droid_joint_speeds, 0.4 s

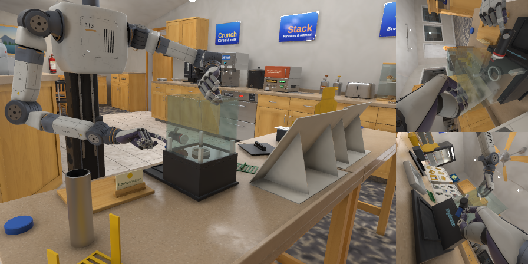R joints -6 13 -36 95 31 3 -51, 483 17 870, 77 21 -60, 33 68 66, 0, tips 33 78 94, 27 112 121, 5 40 64, -10 38 58, -22 38 54. L joints 61 54 -69 99 78 -32 -68, 646 186 1071, 74 0 -67, 0 100 0, 0, tips 15 -40 124, 24 -52 124, 5 -52 125, -10 -43 56, -22 -42 51. Torso joints 821. Camera 1266 -516 1174, -70 68 -23, 69 72 4

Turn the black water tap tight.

[0.02, -0.34, -0.01, -0.21, -0.14, 0.00, -0.12, 1.00, 0.000, 0.000, 0.000, 0.001, -0.003, 0.001, 0.000, 0.000, 0.000, 0.000, 0.000, 0.000, 0.000, 0.000, 0.000, 0.00, 0.00, 0.00, 0.00, 0.00, 0.00, 0.01, 1.00, -0.003, 0.002, 0.000, 0.000, 0.000, 0.000, -0.001, 0.003, 0.000, 0.000, 0.000, 0.000, 0.000, 0.000, 0.000, 0.000]
